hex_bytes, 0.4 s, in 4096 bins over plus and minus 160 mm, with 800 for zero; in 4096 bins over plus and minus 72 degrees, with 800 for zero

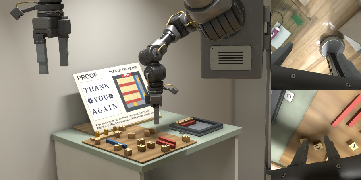R 69 539 1903, -1 100 0, -2 0 -100, 38. L -210 164 1120, 0 100 0, 26 0 97, 110. Camera 621, -1 21 98, 100 4 0

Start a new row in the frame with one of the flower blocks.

4BBBB88087FE802A00A7E8007FF800800800800000
